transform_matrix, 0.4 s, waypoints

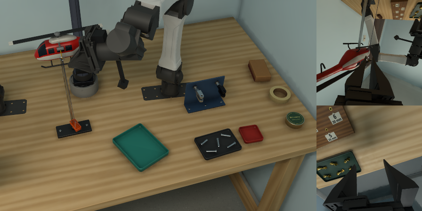R 397 -296 116, -3 6 -100, 1 100 6, 75. L 242 -13 319, -37 -91 -20, 93 -37 0, 15. Camera 1087 34 1012, -68 15 -72, 18 98 3
right matrix: -0.999 0.010 -0.032 0.397 0.008 0.998 0.060 -0.296 0.033 0.060 -0.998 0.116; gripper: 0.075
left matrix: 0.077 0.928 -0.365 0.242 0.186 -0.373 -0.909 -0.013 -0.980 0.002 -0.201 0.319; gripper: 0.015

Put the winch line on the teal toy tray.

left matrix: 0.078 0.927 -0.366 0.233 0.193 -0.374 -0.907 -0.031 -0.978 0.000 -0.208 0.318
